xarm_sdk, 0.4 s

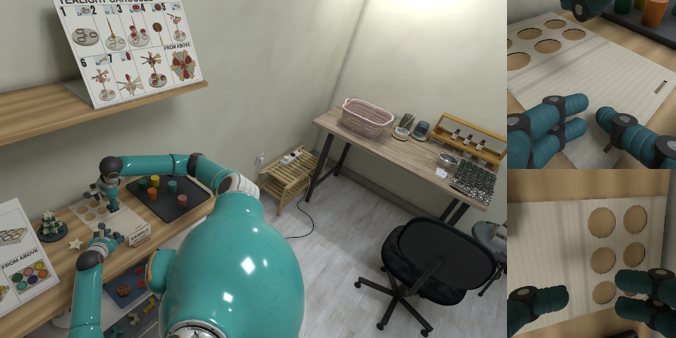R 520 -337 887, 29 -16 -94, 83 -44 33, 33, tips 0 -25 130, 12 25 130, -12 25 130. L 456 -256 824, 22 -84 -49, -97 -25 -1, 6, tips 0 12 145, 12 -11 147, -12 -11 147. Base. Camera -23 463 1807, 2 -80 -60, -97 -16 17
right.set_servo_cartesian([520.1, -337.4, 887.1, 160.5, 0.4, 61.7])
right.set_gripper_position(224)
right.move_thumb(0.0, -25.5, 129.6)
right.move_index(11.5, 24.8, 130.3)
right.move_middle(-11.5, 24.8, 130.3)
left.set_servo_cartesian([455.8, -255.6, 824.2, -179.2, -60.5, -76.5])
left.set_gripper_position(40)
left.move_thumb(0.0, 12.2, 145.5)
left.move_index(11.5, -10.7, 146.5)
left.move_middle(-11.5, -10.9, 146.8)
base.move(0.0, 0.0, 0.0)

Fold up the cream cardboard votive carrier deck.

right.set_servo_cartesian([520.4, -337.3, 887.8, 160.4, 0.4, 61.7])
right.set_gripper_position(227)
right.move_thumb(0.0, -25.3, 129.6)
right.move_index(11.5, 25.2, 130.8)
right.move_middle(-11.5, 25.2, 130.8)
left.set_servo_cartesian([446.0, -232.9, 821.2, -179.4, -60.2, -76.2])
left.set_gripper_position(45)
left.move_thumb(0.0, 12.2, 145.9)
left.move_index(11.5, -10.6, 147.1)
left.move_middle(-11.5, -11.7, 147.2)
base.move(0.0, -0.2, 0.0)
